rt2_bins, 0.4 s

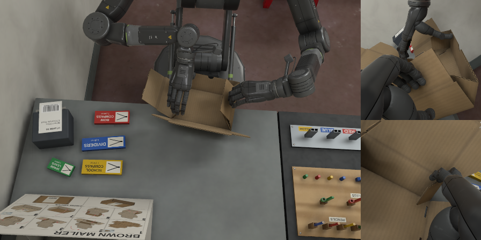R 459 -76 808, 8 11 -99, 97 -24 5, 96, tips 15 -36 107, 21 130 107, 4 136 105, -12 130 104, -30 123 86. L 482 106 845, -1 -31 -95, 1 95 -31, 41, tips 15 -19 124, 21 -75 126, 4 -76 125, -13 -76 122, -27 -78 109. Base. Camera 1062 -107 1920, -41 1 -91, -4 100 3

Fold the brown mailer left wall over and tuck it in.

0 126 128 127 127 127 128 0 128 128 128 128 128 128 128 125 129 128 128 128 128 128 128 128 128 128 128 128 128 143 128 128 128 128 128 128 128 128 128 128 128 128 128 128 128 128 128 128
